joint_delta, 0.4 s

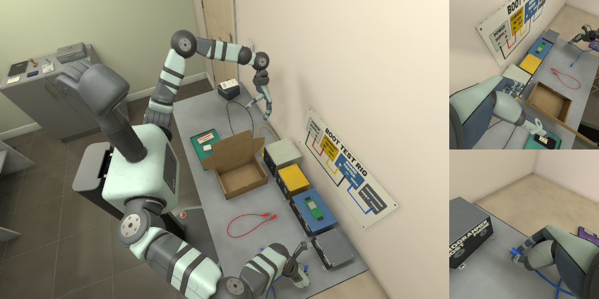R joints 102 42 41 94 42 27 44, 566 -314 81, 38 36 -85, 32 -92 -25, 3, tips 14 27 105, 13 47 105, 6 38 54, -9 36 48. L joints 151 27 0 88 -8 -66 -1, 474 250 372, -61 -42 -67, -79 23 57, 81, tips 13 10 103, 18 -89 104, 3 -89 105, -11 -90 102. Torso joints 806. Base. Camera 351 -406 1034, -3 59 -81, 99 -8 -10

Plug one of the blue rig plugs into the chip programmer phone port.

R433423511386510482534497t501508498i501493498 L502500499502500500500500 B500500500
